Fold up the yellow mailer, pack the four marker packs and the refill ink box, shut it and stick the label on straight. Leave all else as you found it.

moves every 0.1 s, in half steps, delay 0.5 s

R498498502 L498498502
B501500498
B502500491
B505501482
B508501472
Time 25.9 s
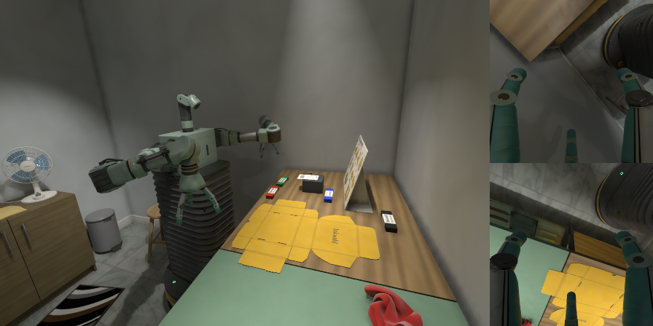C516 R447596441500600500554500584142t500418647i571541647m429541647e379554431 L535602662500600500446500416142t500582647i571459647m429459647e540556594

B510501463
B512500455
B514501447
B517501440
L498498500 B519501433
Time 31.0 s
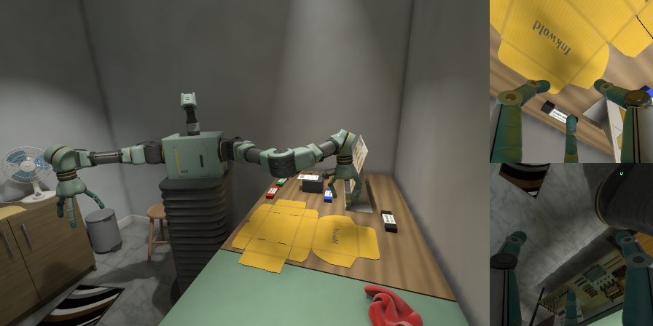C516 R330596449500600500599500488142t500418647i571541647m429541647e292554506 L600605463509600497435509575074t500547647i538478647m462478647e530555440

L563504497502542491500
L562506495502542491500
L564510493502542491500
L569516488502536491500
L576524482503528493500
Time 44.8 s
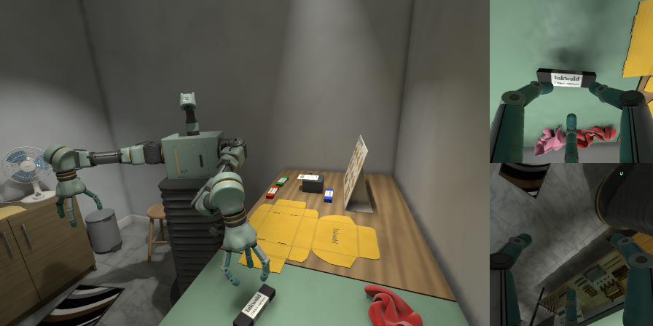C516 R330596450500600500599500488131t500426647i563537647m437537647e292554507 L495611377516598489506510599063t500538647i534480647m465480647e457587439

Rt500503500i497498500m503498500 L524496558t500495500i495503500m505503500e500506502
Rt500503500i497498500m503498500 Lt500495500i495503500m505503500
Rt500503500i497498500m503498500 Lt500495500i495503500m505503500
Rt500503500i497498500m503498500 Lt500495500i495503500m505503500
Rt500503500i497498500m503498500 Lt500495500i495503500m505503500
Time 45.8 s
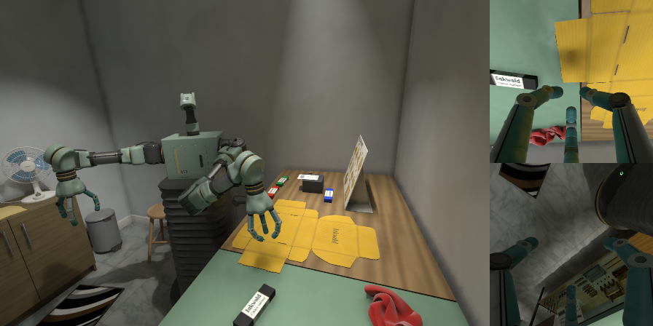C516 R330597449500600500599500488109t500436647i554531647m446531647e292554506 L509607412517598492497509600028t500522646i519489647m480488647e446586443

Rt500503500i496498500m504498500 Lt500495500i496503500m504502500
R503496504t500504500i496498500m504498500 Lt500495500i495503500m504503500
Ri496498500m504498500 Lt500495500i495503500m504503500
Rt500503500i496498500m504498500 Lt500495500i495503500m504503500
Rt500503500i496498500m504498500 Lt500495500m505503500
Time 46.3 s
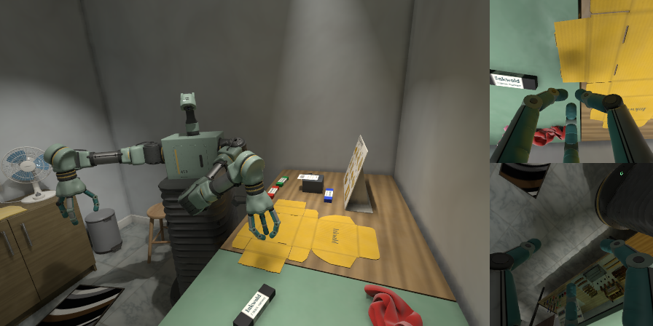C516 R330596450500600500599500488098t500441647i549528647m451528647e292554506 L510607412517598492497509600012t500514647i511493647m487492647e446586443

Rt500503500i496498500m504498500 Lt500498500i498501499m503502500
Rt500504500i496497500m504497500 Lt500495498i493505496m506503497
Rt500504500i496497500m504497500 Lt500494497m506503496
Rt500504500i496497500m504497500
R502492502t500505500i495498500m505498500 L502492502m506503497
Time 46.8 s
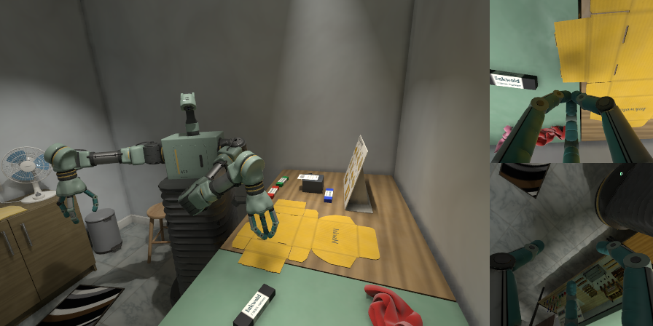C516 R330596450500600500599500488088t500445647i544525647m456525647e292554507 L510607412517598492497509600001t500508647i507496648m491495647e446586443

R502482502t500505500i495498500m505498500e501484496 L502482502e502486500
R502466502t500505500i495497500m505498500e501468496 L500466502e502472500
R502448502t500505500i495497500m505497500e501454496 L500450502i493505496e502454500
R502434502t500505500i495497500m505497500e503444493 L503436504t500495497i493504496e500440498
R502432502t500505500i495497500m505497500e503442493 L503434504e502438498
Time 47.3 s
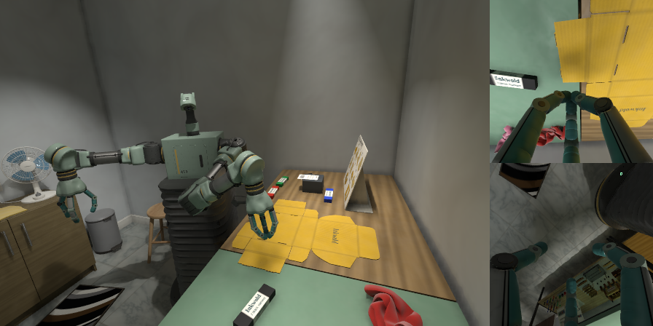C516 R330596450500600500599500488074t500452647i538521647m462521647e292554507 L510607412517598492497509600000t500507648i506496648m493496647e446586443

R502436502t500506500i495497500m505497500e501442494 L502438502e502442500
R502438502t500506500i495497500m505497500e501442496 L502440502e502444500
R502440502t500506500i495497500m505497500e501442496 L502440502t500496498e502444500
R502440502t500506500i495497500m505497500e501444496 L502440502e502446500
R502442502t500506500i495497500m505497500e501444496 L502442502i494503497e502448500
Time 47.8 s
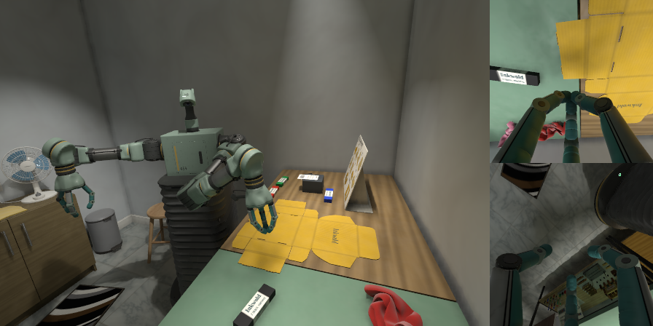C516 R330588450500600500599500488058t500459647i531518647m469518647e292546506 L509599412517598492497509600000t500507647i506496648m493496647e446577443

R503444504t500506500i495497500m505497500e501448496 L502444502e502450500
R503444504t500506500i495497500m505497500e501448496 L502446502e502450500
R503444504t500506500i495497500m505497500e501448496 L503446504e502450500
R502446502t500506500i495497500m505497500e501448496 L503448504e502452502
R502452502t500506500i495497500m505497500e501448496 L503452504e503456504
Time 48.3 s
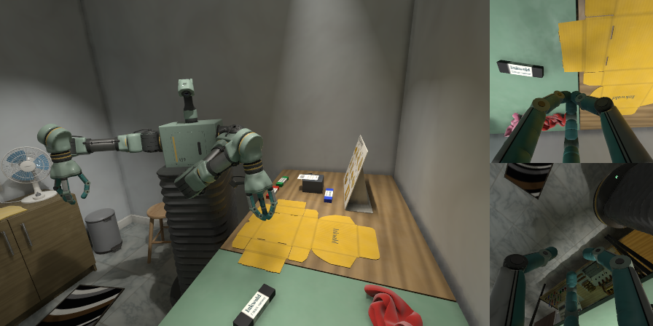C516 R330577450500600500599500488041t500469647i523514647m477514647e292534506 L509588412517598492497509600000t500507647i506496648m493496647e446565443

R502464502t500506500i495497500m505497500e502458498 L502464502e503468504
R502478502t500506499i494497499m505497499 Le503484504
Rt500506499i494497499m505497499
Rt500505500i495497500m505497500
Rt500504500i496497500m504497500
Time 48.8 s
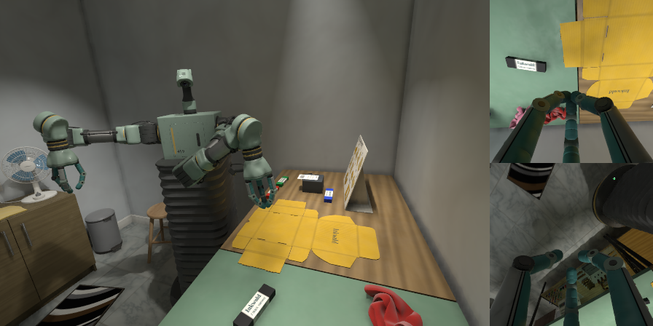C516 R330566450500600500599500488024t500478647i516509647m484510647e292524506 L510578412517598492497509600000t500507647i506496648m493496647e446555443

Rt500504500i496497500m504497500
Rt500505500i495497500m505497500 Lt500497498
Rt500505500
Rt500505500 B500500501
Rt500502499i495498498m505498498 B500498506
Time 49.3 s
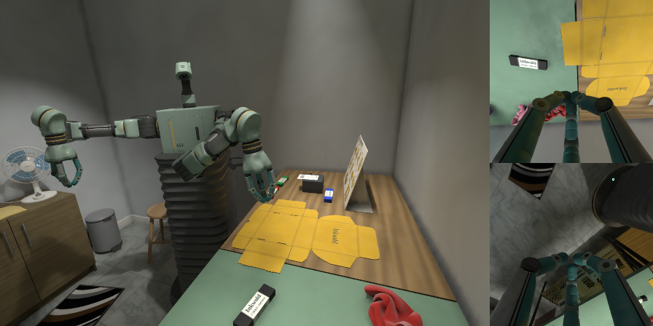C516 R330563450500600500599500488008t500486646i509506647m490506647e292521507 L510574412517598492497509600000t500507647i506496648m493496647e446553443

Rt500505498i492496496m508496496 Lt500496498m505503497 B500496514
B500493523
Rt500505498 B500491531
B500489539
B499487547
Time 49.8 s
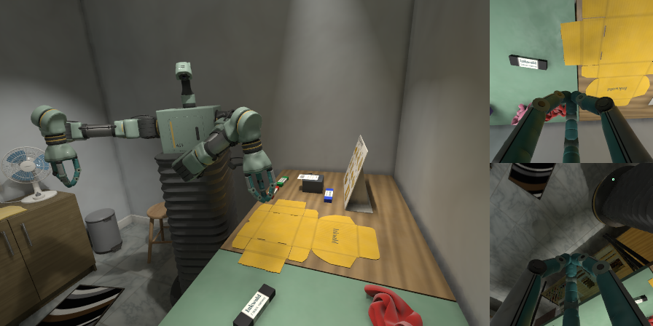C516 R330563450500600500599500488000t500492648i507504649m493504648e292521506 L510574412517598492497509600000t500507647i506496648m493496647e446553443

B499485554
Ri494496496m507496496 L503498504i495502497 B500483561
B501481567
B500479572
Rm506496496 B500478576
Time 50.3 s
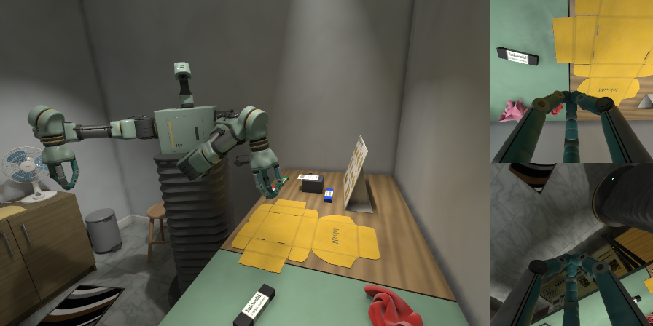C516 R334563441500600500600500497000t500492647i506503648m494503648e292521495 L517574420518598494488509599000t500507647i506496648m493496647e451553445

B500477580
B501476584
B501475586
B501475587
B500475588
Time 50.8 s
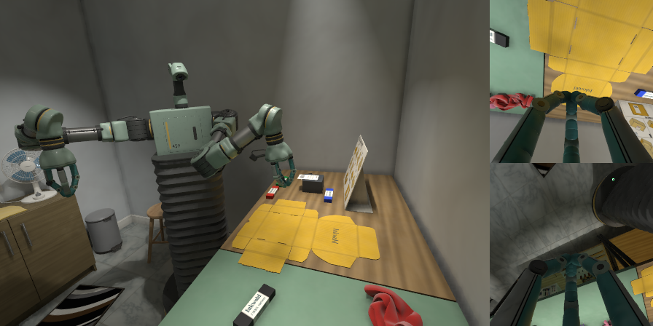C516 R351563420500600500598500521000t500492647i506503648m494503648e298521457 L533574444519598498464509593000t500507647i506496647m493496647e464553454

B500475588
Rt500504497 B501476586
Ri494496496 B501476583
B500477580
Rt500504498i495497496 B500478577
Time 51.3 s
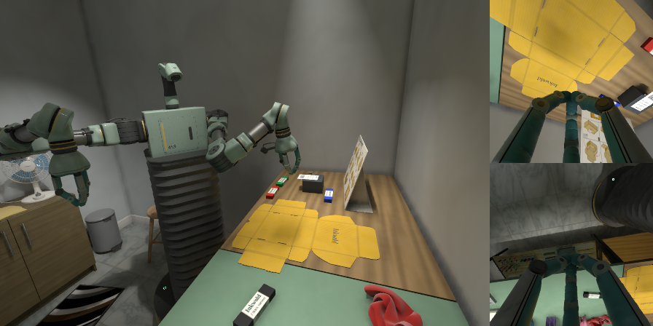C516 R378563401500600500587500550000t500492647i506503648m494503648e316521420 L544574479519598504438509578000t500507647i506496647m493496647e476553467

Rm505497496 B500480573
B500481567
B500482561
B500484554
B500487548
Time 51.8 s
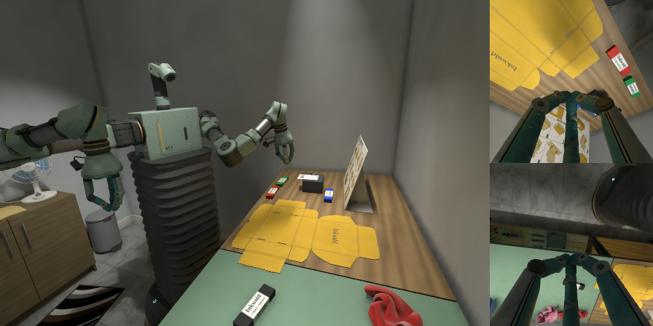C516 R406563391500600500570500571000t500492647i506503648m494503648e338521395 L545574511517598509419509558000t500507647i506496647m493496647e481553480

B500489540
B500491532
B500493523
B500496514
B500498506
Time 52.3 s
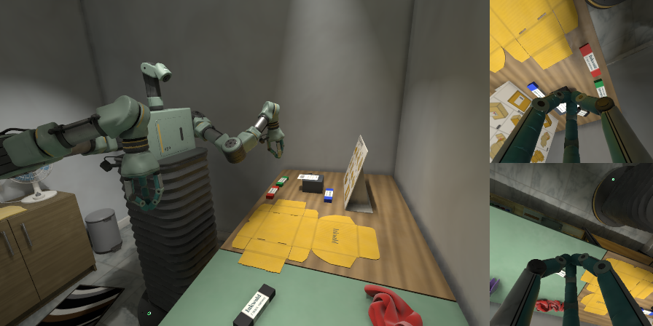C516 R431563389500600500551500586000t500492647i506503647m493503647e364521377 L538574538514598513408509537000t500507647i506496647m493496647e484553493

hold
hold
hold
hold
R503500505502496500500
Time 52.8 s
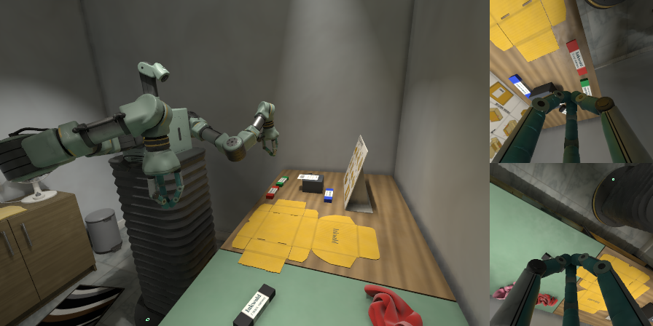C516 R443563390500600500542500591000t500492647i506503647m493503647e377521371 L533574549513598514404509527000t500507647i506496647m493496647e484553499

R506502509504492499500
R511504516507486496500
R517508521509482496500
R524510526513476493500
R529514533516470490500e516504501
R535516540518466488500
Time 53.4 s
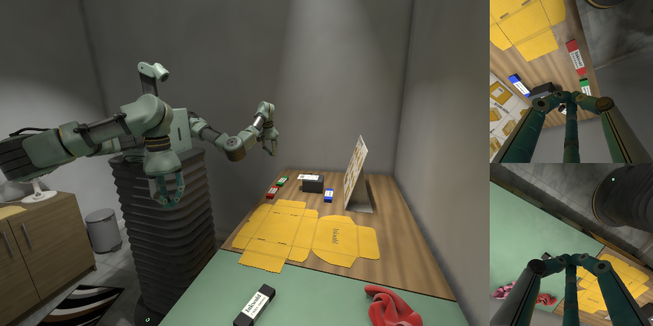C516 R443563390500600501541499591000t500492647i506503647m493503647e377521371 L533574550513598514404509527000t500507647i506496647m493496647e484553499

R538516547521464485500i495497497
R544516554525460483500
R549516561530458479500t500503498e527516501 Le500502502
R555516568534458475500e527518501 Lt500497498
R560512575537458470500e531518502
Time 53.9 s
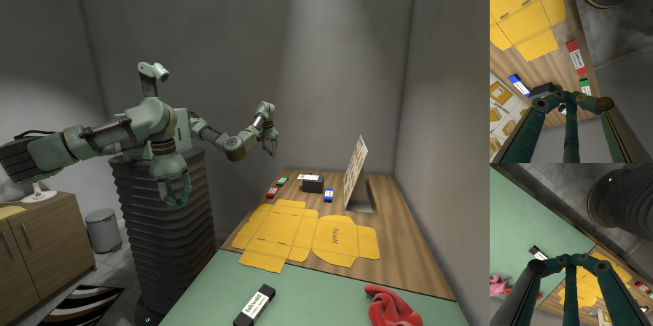C516 R448566395503599510525489596000t500492647i506503647m493503647e379522371 L533574550513598514404509527000t500507647i506496647m493496647e484553499

R566508580540460465500e529526502
R570502584543462459500e533524503 Li495502497
R577496586544466454500e531528504
R581490585545472450500e534532505 Lt500496498
R587482584546478448500e532536506
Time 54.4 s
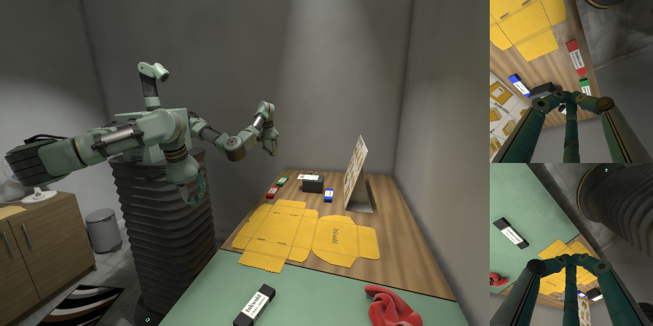C516 R458570407511594531495469595000t500491646i506503647m493503647e384525371 L533574550513598514404509527000t500508647i506496647m493496647e484553499

R593476577548486445500e534538507
R600468567548496443500e535544509
R605464554545506442500m504497497e537544511
R610460539543518442500e533546512
R615460523540528445500i496497497e535544513
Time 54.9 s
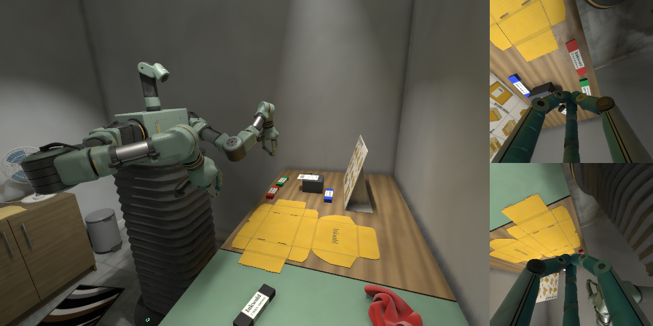C516 R473569424526575561462450578000t500491646i506503647m493503647e390530372 L533574550513598514404509527000t500508647i506496647m493496647e484553499

R617460504537538450500e536546515
R616462490533546454500e536548517
R615466474528552459500e539546519
R611472463526556468500e537544519
R604478452523560475500e537544521
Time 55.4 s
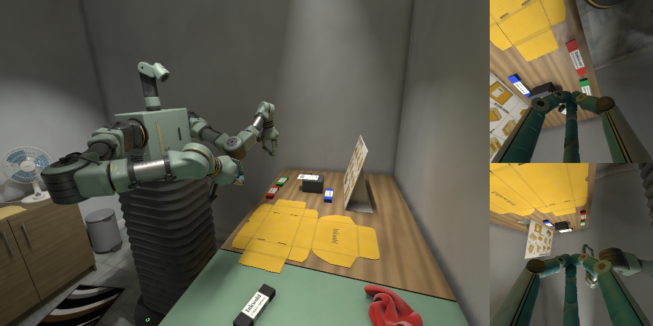C516 R492562435547544577445446564000t500491646i506503647m493503647e395536374 L533574550513598514404509527000t500508647i506496647m493496647e484553499

R595486446523564483500m505497498e539542523
R586494441520564490500
R577508437518564498500
R566518435515562505500e538538525
R555532438515560511500e538538527
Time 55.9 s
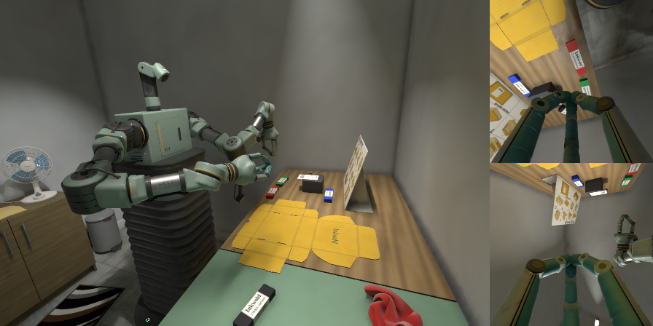C516 R516555431577511563450448569000t500492646i506503646m493503646e402544376 L533574550513598514404509527000t500508647i506496647m493496647e484553499

R541544442512558518500e536538527
R530558449511554524500e534534528
R519566455508550529500e534532528
R508574462507546533500e532530528
R500578471505540536500e532530528
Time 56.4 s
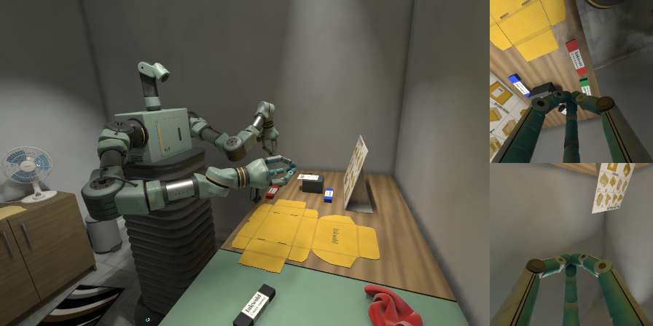C516 R533555418596501528479440577000t500491646i507503647m494503647e408551380 L533574550513598514404509527000t500508647i506496647m493496647e484553499

R491582477504536538500e530528526
R485582485502530538500e528526527
R480580492500526541500e526524525
R475576499498522541500t500504499e526522525
R472570504498518539500e523520524
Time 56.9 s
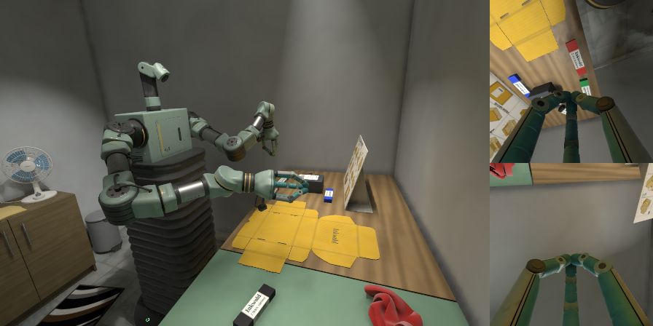C516 R539568407598517494516435574000t500491646i507503647m494503647e414558385 L533574550513598514404509527000t500508647i506496647m493496647e484553499

R469566506497514537500e521518522
R469558508499512535500e519516521
R469552510498508531500e518516519
R472544512498506529500e516514517
R474536513497504525500e515512515
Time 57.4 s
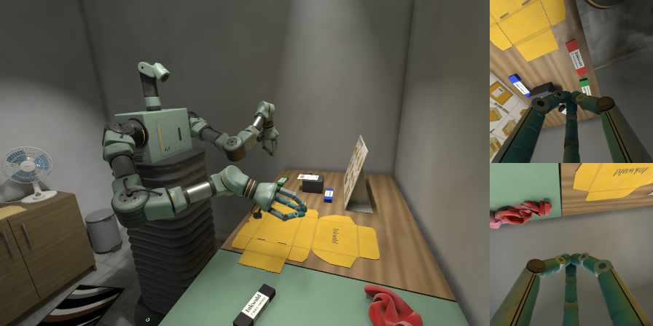C516 R535587403586544475548444567000t500492647i507503647m494503647e419564391 L533574550513598514404509527000t500508647i506496647m493496647e484553499

R478528513498504521500e513508514
R480522510497502517500e511506512
R485516507499502513500e508506511
R489510506500500508500
hold
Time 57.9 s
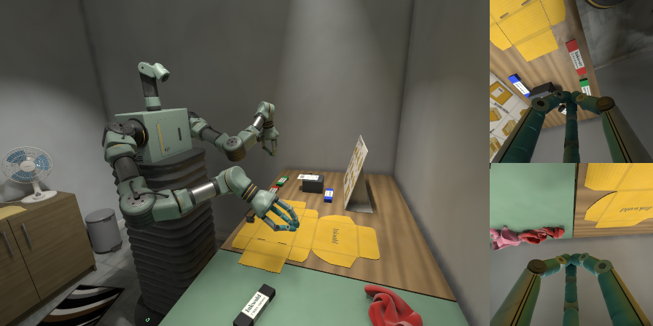C516 R529598405574561470562456565000t500492647i507503647m494503647e421567394 L533574550513598514404509527000t500508647i506496647m493496647e484553499

hold
hold
hold
hold
L500496508502502500500
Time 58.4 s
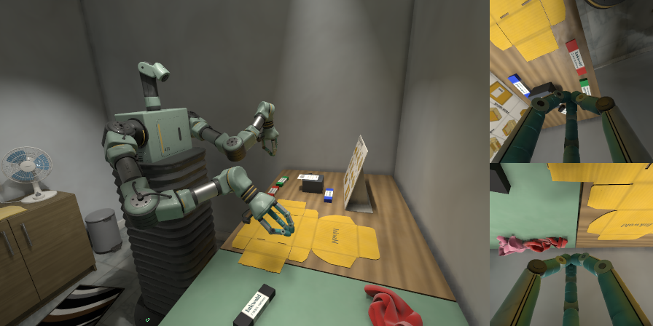C516 R526602406568566469566462565000t500492647i507503647m494503647e422568395 L533574550513598514404509527000t500508647i506496647m493496647e484553499

L501494514506506501500
L505492524513510501500
L508490531519514502500
L510488539525518501500
L514484546531522502500
L515478554538528504500
L519474561544532507500
L522468567551536510500
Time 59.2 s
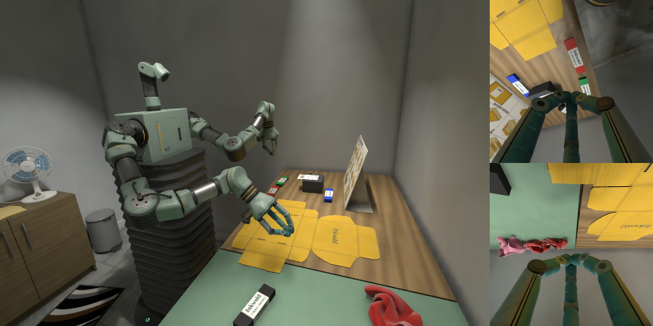C516 R526602406568567469566462565000t500492647i507503647m494503647e422568395 L534574552513598518405507531000t500508647i506496647m493496647e485554500

L526462568558538513500
L531454569565542517500
L534446566570544520500e510560559
L537438562577548527500e509564565
L542432553584550532500e507568572
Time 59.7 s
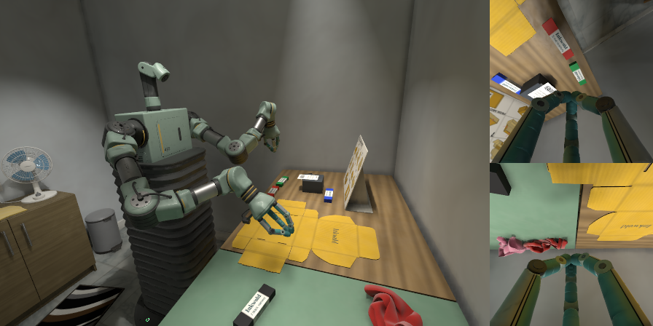C516 R526602406568567469566462565000t500492647i507503647m494503647e422568395 L536571560514593535411497545000t500508647i506496647m493496647e486558503

L547428541592550538500e501570575
L554426524599550543500e496570580
L560426504606552548500e491572586
L563432481611550555500e486572593
L568444453618550559500e481572598
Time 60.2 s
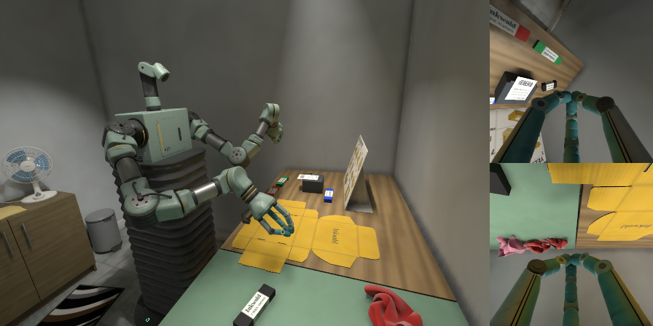C516 R526602406568567469566462565000t500492647i507503647m494503647e422568395 L543560576519569569431459560000t500508647i506496647m493496647e488571516

L573464426626548564500e478570603
L573490399633546569500e471568608
L572522373639544569500e466564613
L565556348649544569500e461558618
L554590326657544568500t500495498e460550621
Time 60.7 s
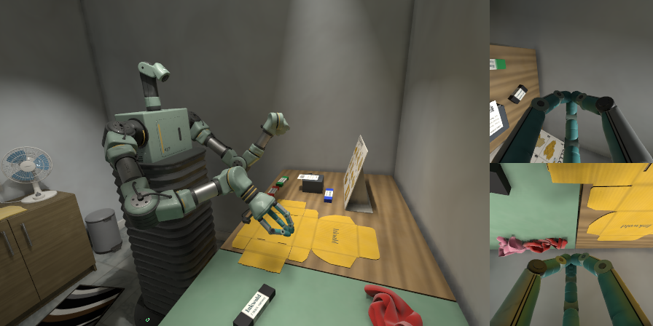C516 R526602406568567469566462565000t500492647i507503647m494503647e422568395 L554546579531526591466413537000t500508647i506496647m493496647e487582528

L537610313661542559500e463540616
L518614310658542543500e470526604
L501598316646544525500t500496498e481514586
L486572323631544510500e494502569
L474546334616544499500e504492550
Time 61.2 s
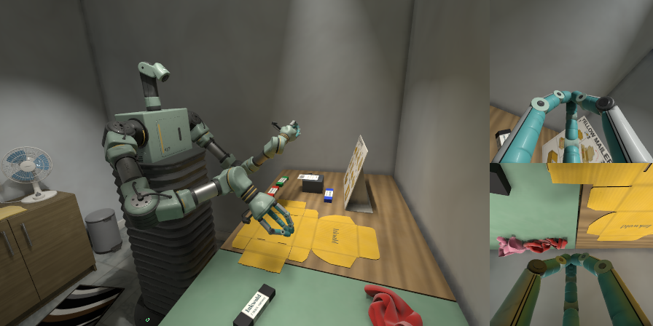C516 R526602406568567469566462565000t500492647i507503647m494503647e422568395 L571544556563465569513417446000t500508647i506496647m493496647e479597553

L467526341604542489500e514486536
L461512353596542482500e521482524
L459504361592540479500e526478517
L458504376587538478500e529476512
L459508388585534476500e533474510
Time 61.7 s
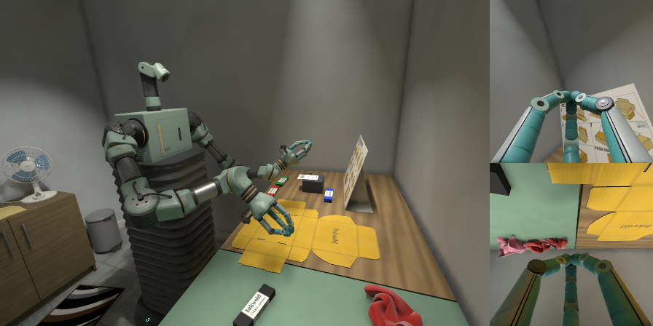C516 R526602406568567469566462565000t500492647i507503647m494503647e422568395 L575562521584447506505496400000t500507647i506496647m493496647e475601567

L459518402585532476500e532472508
L462528416583528477500e534472507
L468538433583524477500e534470507
L473548448581522477500e534470507
L479554466581518479500e532470508
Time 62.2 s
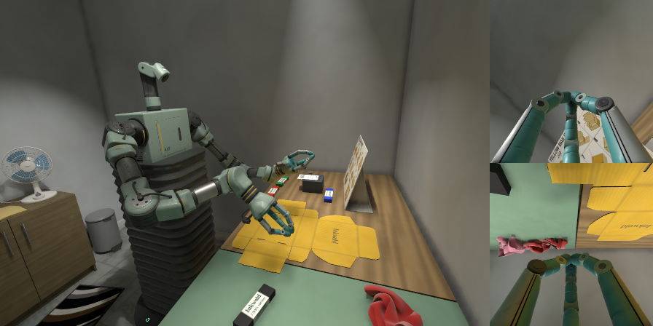C516 R526602406568567469566462565000t500492647i507503647m494503647e422568395 L568567490574455450483559421000t500507647i506496647m493496647e477598572

L486560482579514480500e530470508
L491562498579510480500e528472506
L498562511576508480500e526472507
L505560524574504483500e526474505
L511556534572502483500e523476503
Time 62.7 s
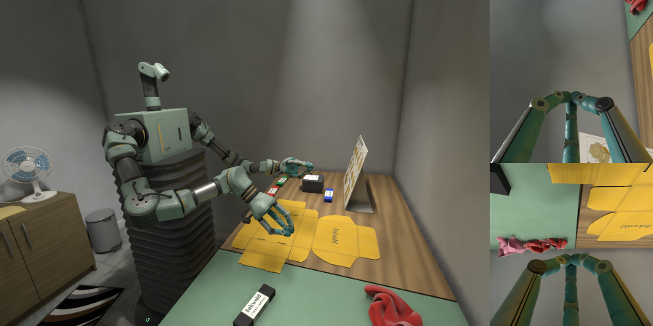C516 R526602406568567469566462565000t500492647i507503647m494503647e422568395 L561575473557483419485594469000t500507647i506496647m493496647e482594574

L515550544568500484500e521478502
L519544551566498484500e521478502
L520536557562496485500e519478502
L523530561558494486500e516480501
L523524563554494487500e516482499
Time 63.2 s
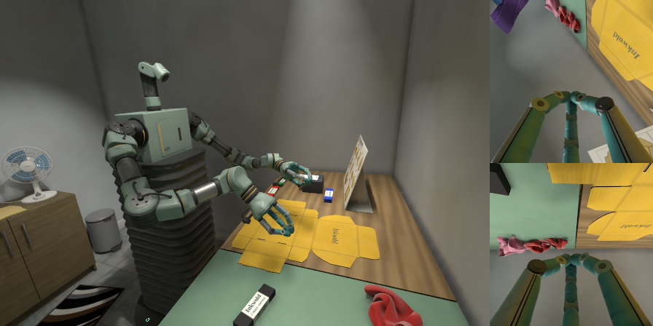C516 R526602406568567469566462565000t500492647i507503647m494503647e422568395 L560589472551520416497598521000t500507647i506496647m493496647e486590576

L523516563551494488500e514484499
L521512561547494488500e514486499
L520506559543492489500e512486498
L520502555539492490500e512488498
L517498552533492491500e509488496
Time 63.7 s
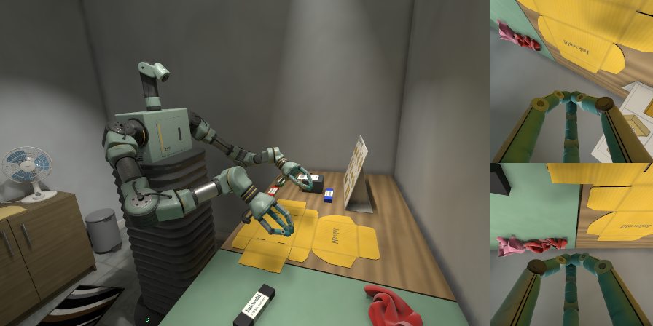C516 R526602406568567469566462565000t500492647i507503647m494503647e422568395 L564599483556550434506577564000t500507647i506496647m493496647e490585577

L514498546529494492500e510490498
L512496540525494493500e507492496
L509496535522494496500
L508494527518496496500
L504494520512496498500
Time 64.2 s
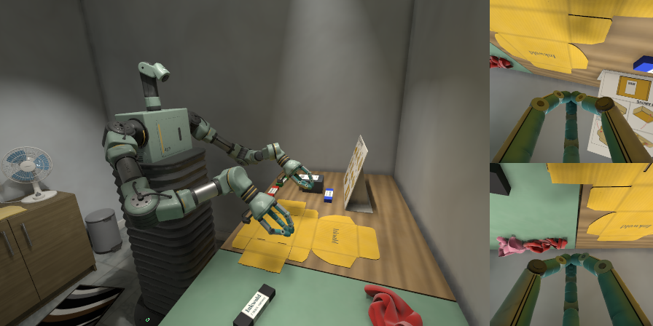C516 R526602406568567469566462565000t500492647i507503647m494503647e422568395 L568602494562562452508556583000t500507647i506496647m493496647e492583578

L500494512
L500496508504498499500i495502497
hold
hold
hold
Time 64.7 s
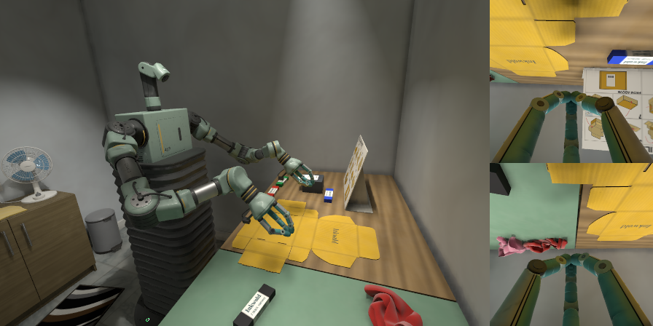C516 R526602406568567469566462565000t500492647i507503647m494503647e422568395 L571602503567567467507539592000t500507647i506496647m493496647e493581579

Lt500497498m505502497
hold
hold
L496496499
L495496497
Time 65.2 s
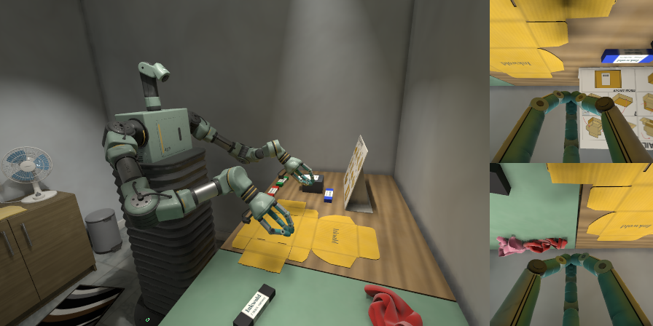C516 R526602406568567469566462565000t500492647i507503647m494503647e422568395 L572602504567567469506537593000t500507646i506495647m493496647e494581579

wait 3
R498502500 L498502502
R501534506 L501534506
R504570509500500502500 L504570511t500496498
R509602514 L507602515500500498500
R511614514 L510614516
R510620516 L510618516
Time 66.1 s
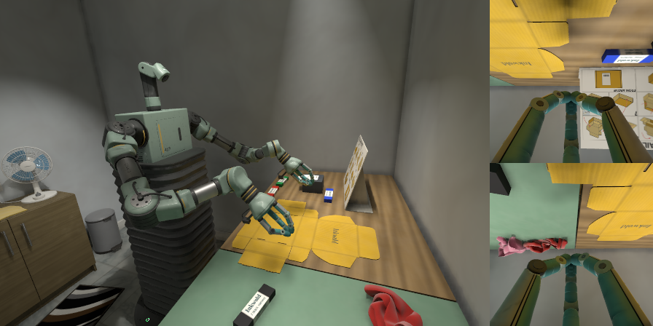C516 R526602406568567469566462565000t500492647i507503647m494503647e422568395 L572602504567567469506537593000t500507646i506495647m493496647e494581578

R509616514 L508614517
R504592511 L505592513
R501568506 L500568508
R498546502 L498546502
R498534500 L496534501
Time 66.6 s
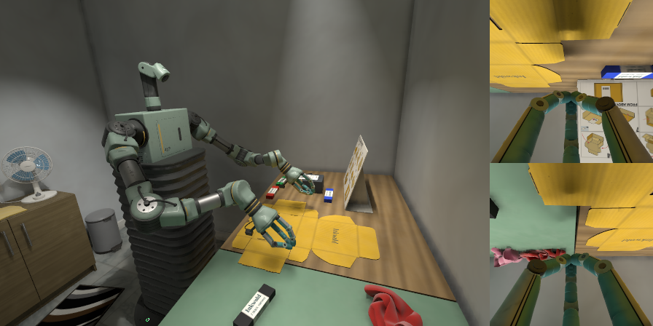C516 R528620408567568469567463564000t500492647i507503647m494503647e423576401 L573620506567567469506537593000t500507646i506495647m493496647e489586579

R498522500 L496522501
hold
R496510503t500506496i490493493m510493493 Lt500493497i490506494m510506494
Rt500511493i484490489m516490488 Lt500488494i484510489m516510489
Ri484489488m516489487 Lt500488493i482511488m517511488
